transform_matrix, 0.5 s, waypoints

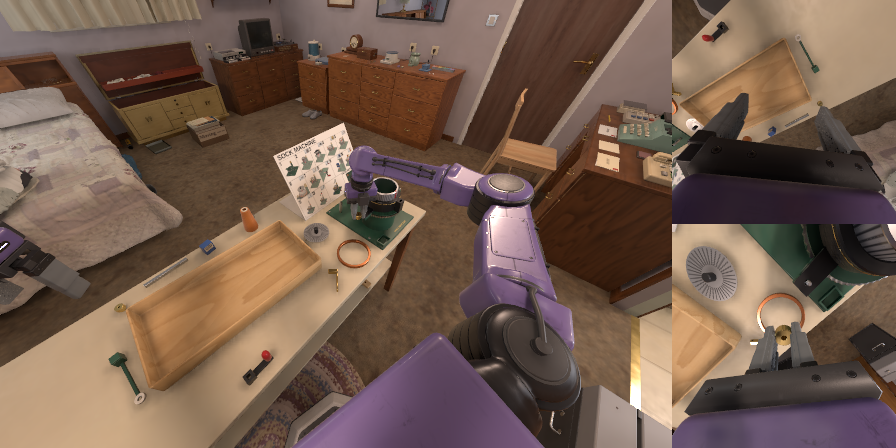R 553 -405 936, -1 0 -100, -36 -93 0, 22. L 509 268 1150, 0 0 -100, 45 89 0, 94. Base. Head -32 47. Camera 118 -43 1484, 58 -36 -73, -53 -85 0
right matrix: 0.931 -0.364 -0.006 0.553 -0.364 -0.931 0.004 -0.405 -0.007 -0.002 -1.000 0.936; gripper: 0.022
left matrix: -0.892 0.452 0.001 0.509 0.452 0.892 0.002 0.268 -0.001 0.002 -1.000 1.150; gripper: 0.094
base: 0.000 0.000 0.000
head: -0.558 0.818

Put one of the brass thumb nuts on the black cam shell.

right matrix: 0.980 0.201 0.001 0.583 0.201 -0.980 -0.001 -0.463 0.001 0.001 -1.000 0.936; gripper: 0.000
left matrix: -0.892 0.452 0.001 0.509 0.452 0.892 0.002 0.268 0.000 0.002 -1.000 1.150
